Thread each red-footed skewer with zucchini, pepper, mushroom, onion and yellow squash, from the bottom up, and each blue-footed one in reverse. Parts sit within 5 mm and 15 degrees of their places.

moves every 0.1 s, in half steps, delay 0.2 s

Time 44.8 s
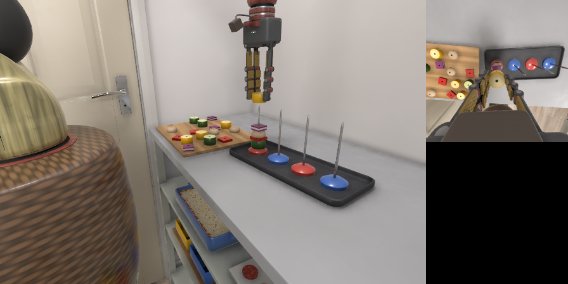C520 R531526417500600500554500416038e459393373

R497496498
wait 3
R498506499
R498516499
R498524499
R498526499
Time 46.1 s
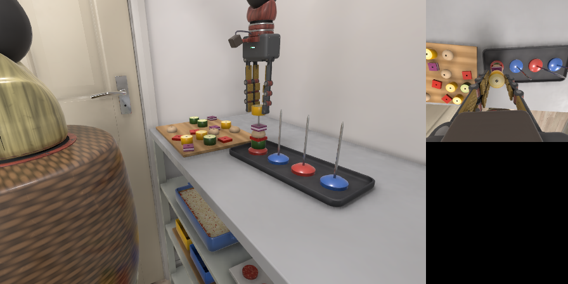C520 R531536417500600500554500416038e464397376

hold
hold
hold
hold
hold
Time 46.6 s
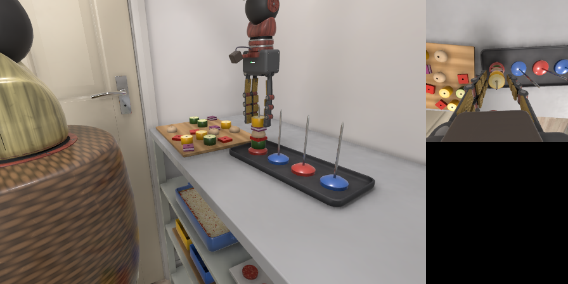C520 R531543417500600500554500416051e467400378

hold
hold
R497468498
R496436502
R492406517
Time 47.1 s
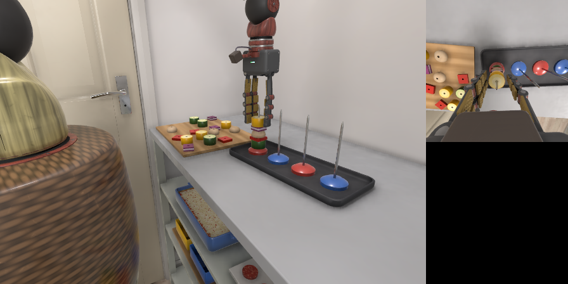C520 R531543417500600500554500416051e466400377

R481404536
R475434570
R466478598
R463518611
R463538611
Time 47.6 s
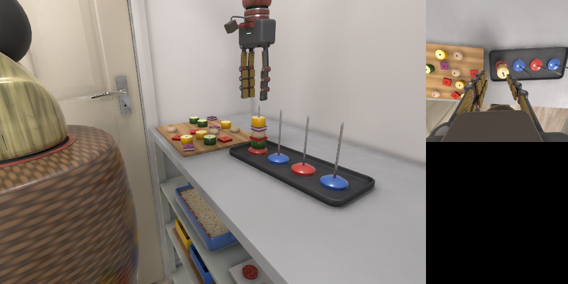C520 R528525427500600500554500416051e458395379

R462548605
R462552603
R462556600
R465560600
R467564596
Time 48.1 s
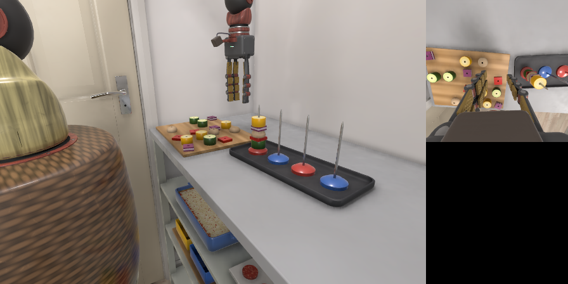C520 R519535455500600499554499416051e461404396

R468564592
R474562571
R483552548
R492532519
hold
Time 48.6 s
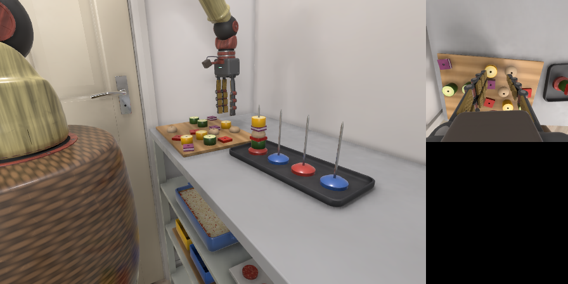C520 R512551477500600499554499416051e463417412

R500498497
hold
hold
hold
hold
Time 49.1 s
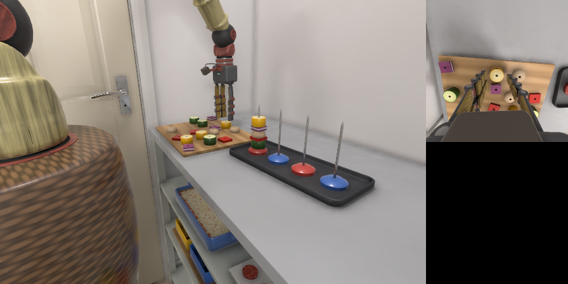C520 R511554479500600500554500416051e463418413

hold
R501496496
hold
hold
hold
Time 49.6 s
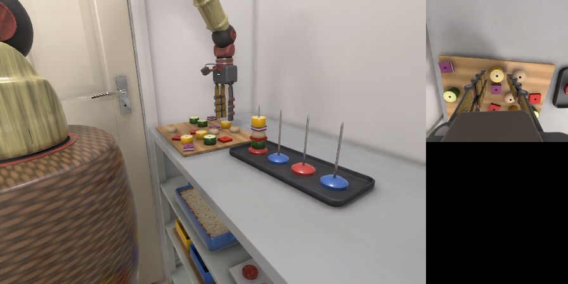C520 R511554479500600500554500416051e463418413

R501512498
R501526498500500500484
R500536497
R501530498
R500516497
hold
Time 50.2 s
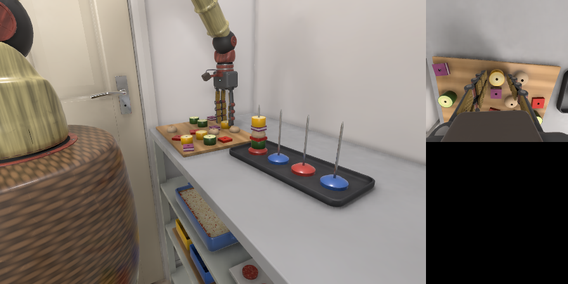C520 R511561479500600499554500416046e465422415

R500494497
hold
R500498497502500501495
hold
Re507500511
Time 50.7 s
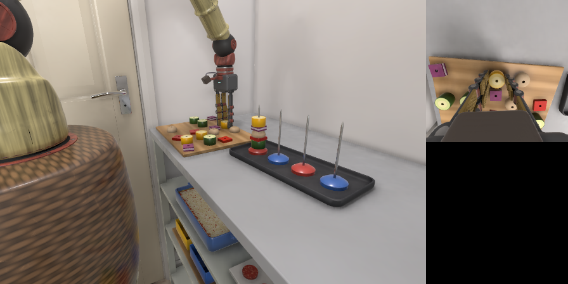C520 R511562479500600500554500416038e465422415

hold
hold
hold
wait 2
R501494496
hold
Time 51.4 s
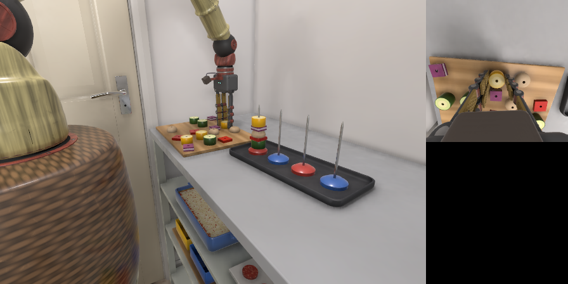C520 R511562479500600500554500416038e465422415

hold
hold
R498466496
R502436491
R511408470
R522406441
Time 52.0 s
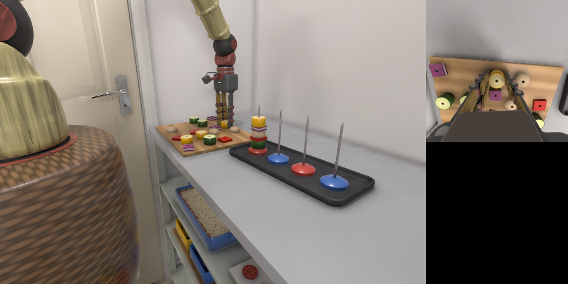C520 R511559479500600500554500416038e464418413

R532412418
R536422406
R538432400
R539436399
R540442394
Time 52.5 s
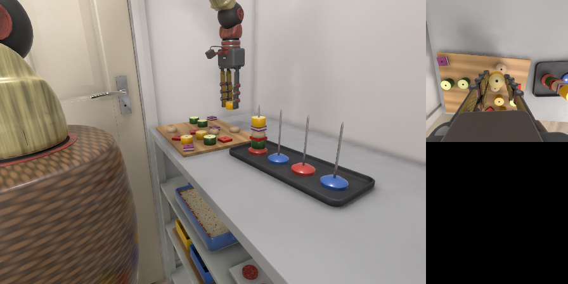C520 R518537462500600501554501416038e461403396

R542448393
R542458388
R545468385
R546480384497500498500
R545492382
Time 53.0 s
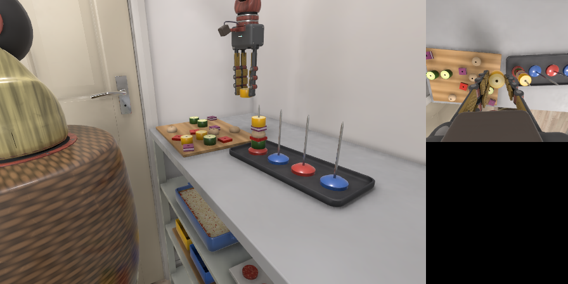C520 R528525436499600501554501416038e460395380

R545500382
R542504385
R537508405
R528512425
R515508458
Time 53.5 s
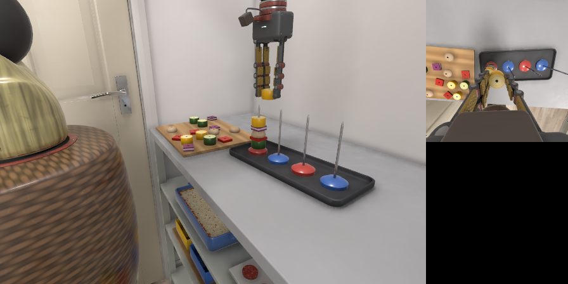C520 R539524407500600501554501416038e462393368

hold
hold
hold
hold
hold
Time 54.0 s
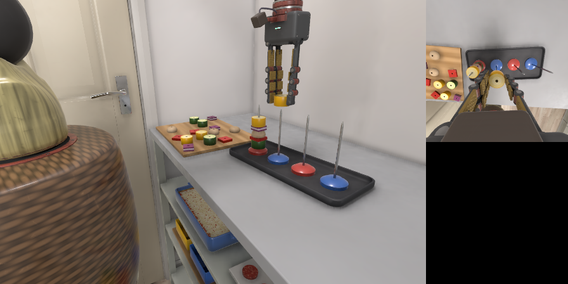C520 R542526400500600500554500416038e464394367

hold
R497498500
hold
hold
hold
R496504499
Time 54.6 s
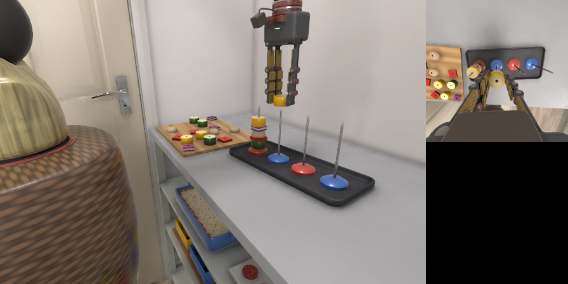C520 R542526400500600500554500416038e464394367

R496514499
R497520500
R497524500
R497534500
R497548500
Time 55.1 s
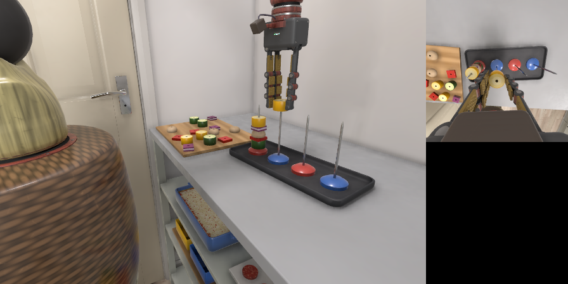C520 R542530400500600500554500416038e466395368

R497568500
R497586500
R498592499
R498588499500500500512
R497568498
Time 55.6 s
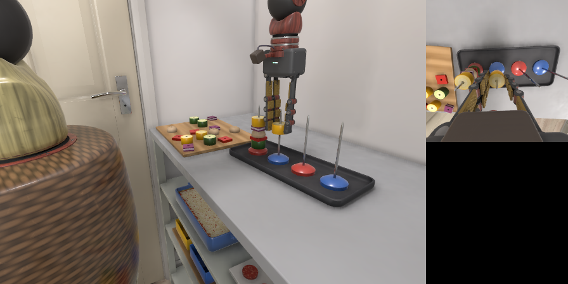C520 R542549400500600500554500416038e475403372

R496546499
R497520500
hold
R497496500501500498500
R497496500
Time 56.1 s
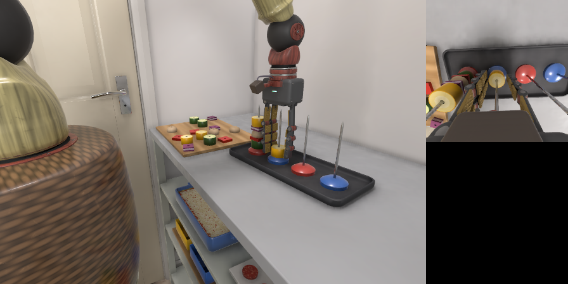C520 R542560400500600500554500416050e480409374

hold
hold
hold
R498468499
R498436499
R498402499
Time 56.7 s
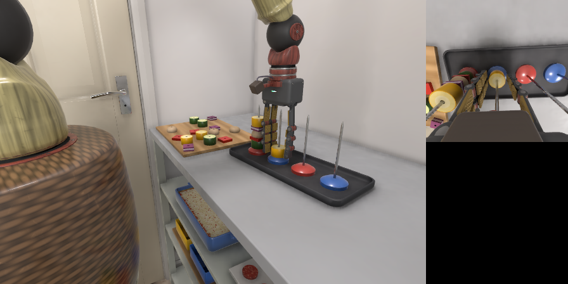C520 R542559400500600500554500416050e479408374

R494388498
R496378505
R493382512499500502491
R482402542
R467428574
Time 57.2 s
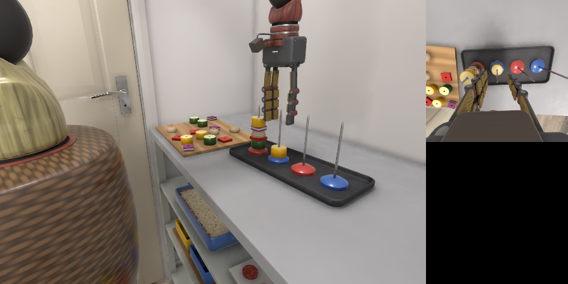C520 R541532401501600500554500416050e466396368

R455458599
R450480608
R450496611503498500500
R452504610
R451514607
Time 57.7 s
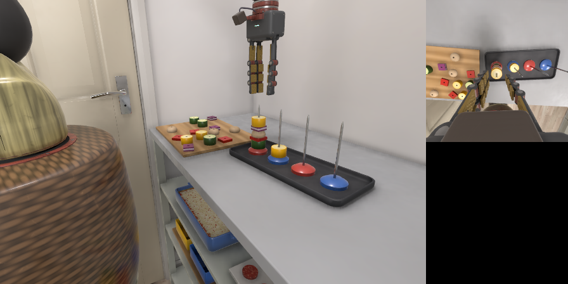C520 R532522425500600499554499416041e459393376

R452520605
R452528605502498501500
R452532605
R454536604
R453536601
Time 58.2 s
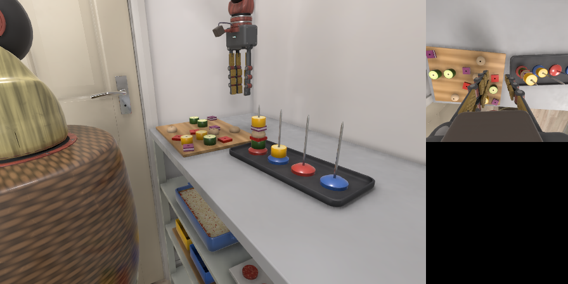C520 R520528452500600499555499416041e458399390

R455534602
R454534604503498500500
R455536602
R455536602
R456536601
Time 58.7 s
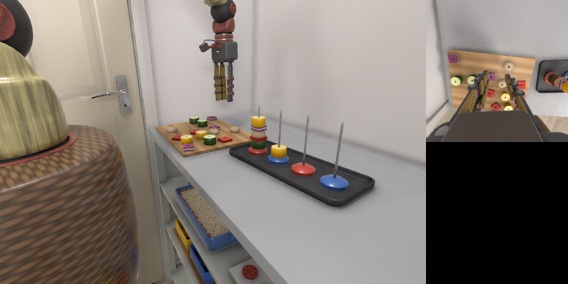C520 R508538479501600499556499417041e458409407

R456536601
R456542598503498502500
R458546595
R467546574
R479542549503500500500
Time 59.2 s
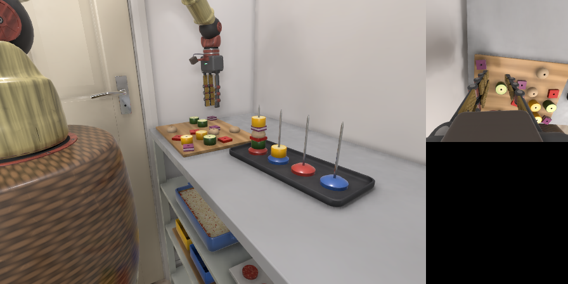C520 R498548504500600499556499417041e456424425

R490524523
hold
hold
hold
R500498497
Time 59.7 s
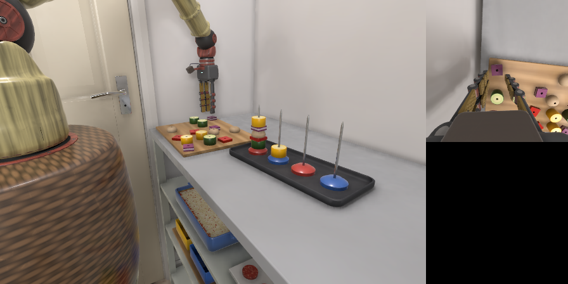C520 R495554511500600500556500417041e455430430

hold
hold
R501496496
hold
hold
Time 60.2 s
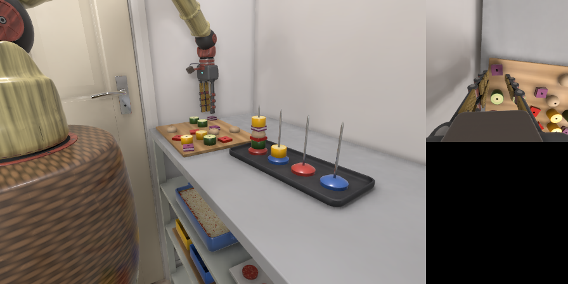C520 R495555512500600500556500417041e455430430

hold
R501512498
R501528498500500500487
R500540497
R500536497
R499522494
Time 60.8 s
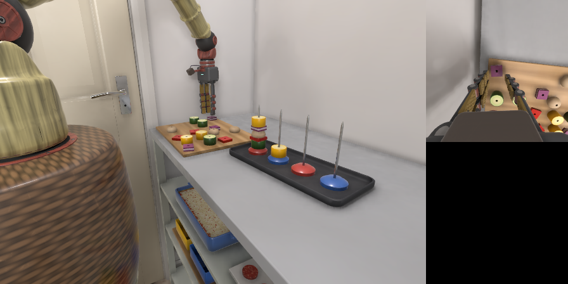C520 R495558512500600500556500417041e456433431

R501504496
hold
hold
hold
R500496497500500500496
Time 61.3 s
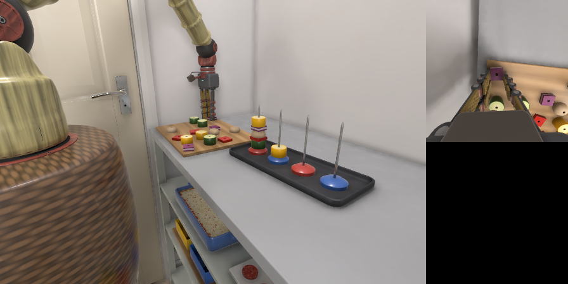C520 R495563511500600500556500417030e456434432

hold
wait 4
R498494496
hold
hold
hold
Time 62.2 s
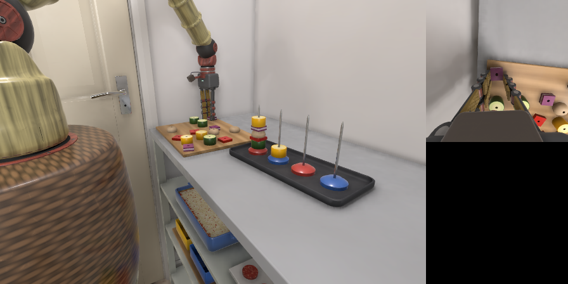C520 R495563511500600500556500417030e456434432

hold
R501468496
R503440490
R513414467
R524416435
R534428412500500500500
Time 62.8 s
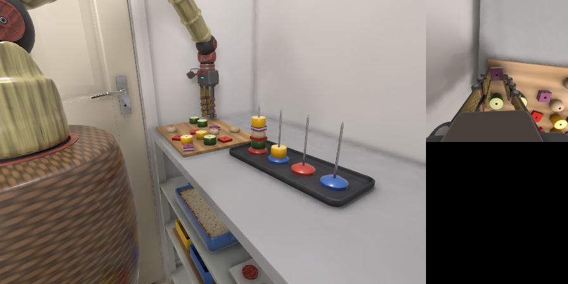C520 R495557511500600500556500417030e456431430

R540442401
R542456395
R544460392
R543464391497502500500
R543460391
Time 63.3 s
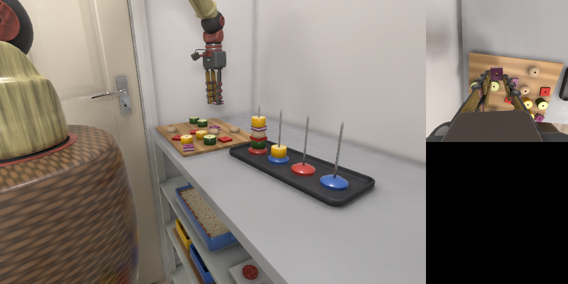C520 R503541490500600501556501417030e456414414

R541462390
R543462391
R543464391
R544464389498502499500
R544468389
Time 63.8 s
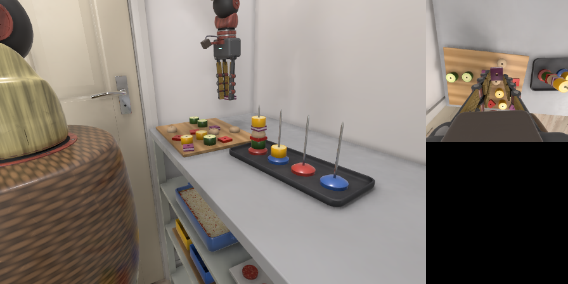C520 R514531461500600501556501417030e458400393

R545470388
R545476388
R545482388497502500500
R544490387
R545496385
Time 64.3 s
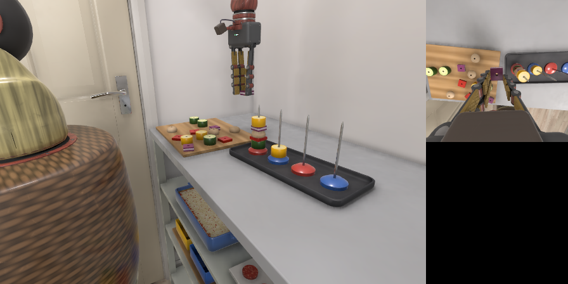C520 R525524433500600501555501416030e457394378

R545500385
R544504389
R538508407
R527510430
R515508461
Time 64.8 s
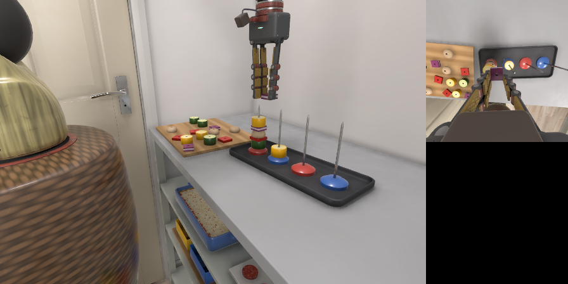C520 R536525405500600501554501416030e461393367

R504502485
hold
hold
hold
hold
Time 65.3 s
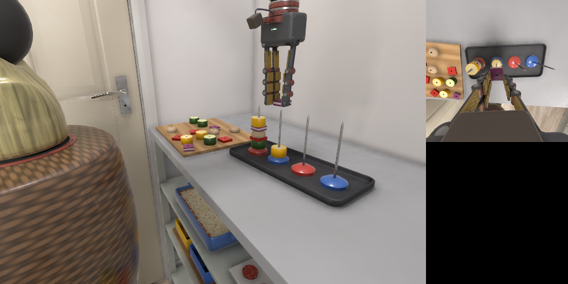C520 R539526399500600500554500416030e462393366

R496498502
hold
hold
hold
R497506498
R497516498
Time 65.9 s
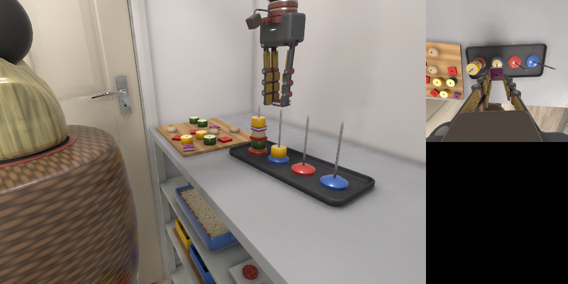C520 R539526399500600500554500416030e462393366

R497524498
R500526500
R498542499
R497562500
R497582500
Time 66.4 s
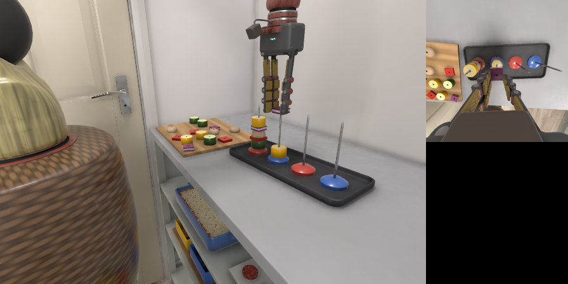C520 R539532399500600500554500416030e464395367

R497590500501500498512
R498576499
R497554498
R498524499
hold
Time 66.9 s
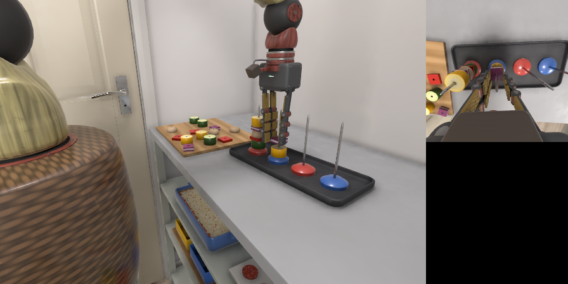C520 R539553399500600500554500416031e475405371

R497496500
hold
hold
hold
hold
R498470499
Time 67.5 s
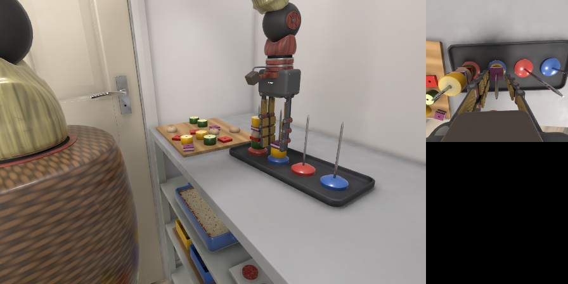C520 R539555399500600500554500416042e475406372

R498440499
R498406499
R493392499
R487384510
R474394523499500502508
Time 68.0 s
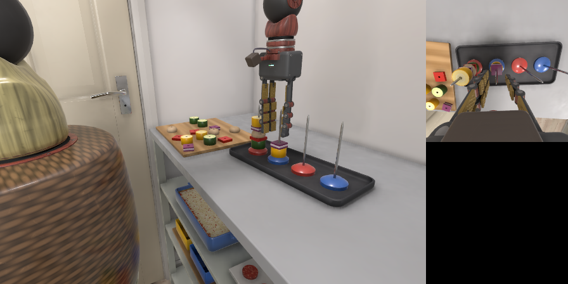C520 R539539399501600501554500416042e467398368

R451420546
R429450564
R413478574
R411492577
R411506577
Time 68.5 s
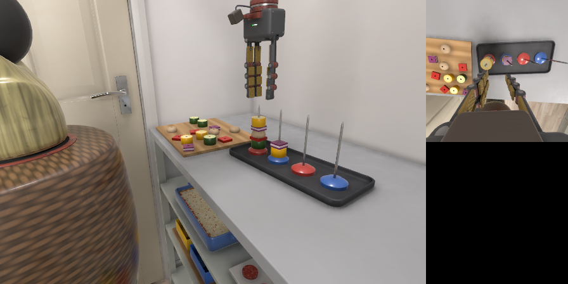C520 R528522408501600500554500416046e455391367

R414516577
R413524574
R415530575
R415534573
R416540571
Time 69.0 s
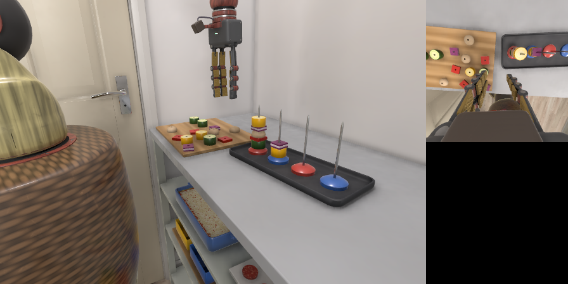C520 R505526430501600499554499416050e446390375

R417540572
R417540572
R419538571
R419540571
R419540571
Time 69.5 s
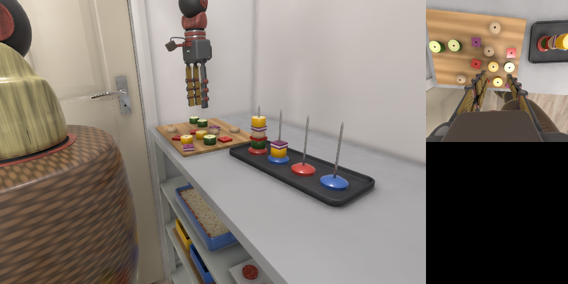C520 R484537449501600499554498416050e442394387

R419542571
R420546569503500502500
R425548566
R440550550
R461544533
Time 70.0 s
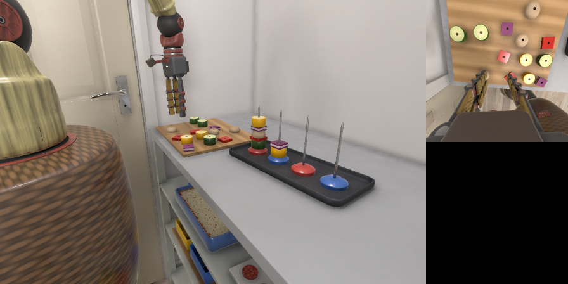C520 R465548467501600499554499416050e437401402

R479526514
hold
R500498497
hold
hold
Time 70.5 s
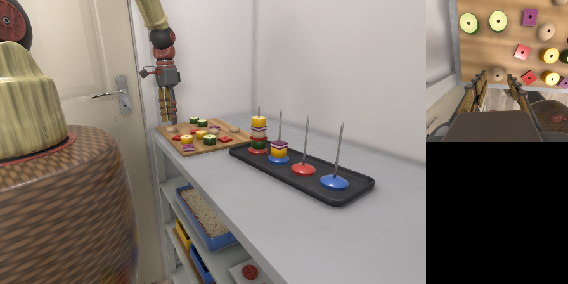C520 R459554472500600500554500416050e436405407

hold
hold
hold
R502496497
hold
hold
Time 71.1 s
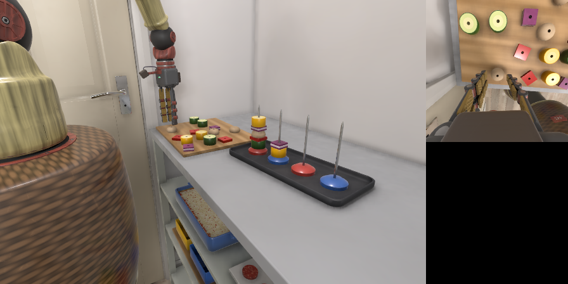C520 R459555472500600500554500416050e436405407

hold
R498514496
R498530496500500500491
R499540494
R501532498
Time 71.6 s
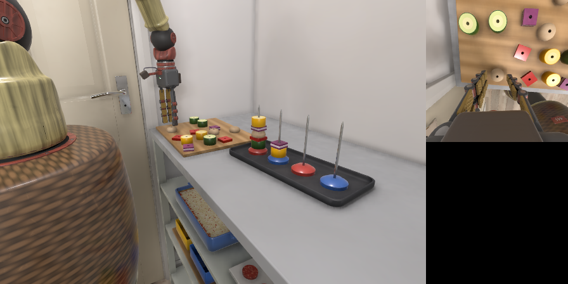C520 R459558471500600500554500416050e437407409

R500520497
hold
hold
hold
Re506494515
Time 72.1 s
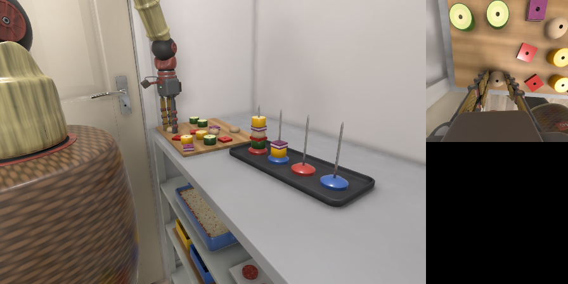C520 R459563471500600500554500416041e438409411

Re506494515
hold
hold
hold
hold
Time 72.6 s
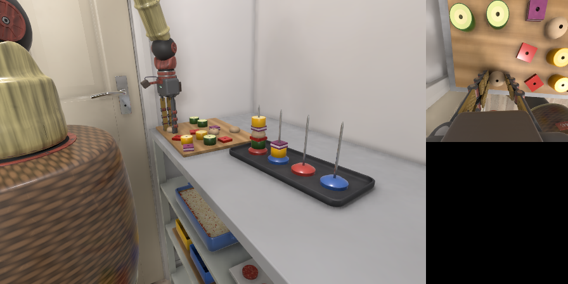C520 R459563471500600500554500416041e438409412

hold
R500496497500500500497
hold
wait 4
R501470496
R506440492
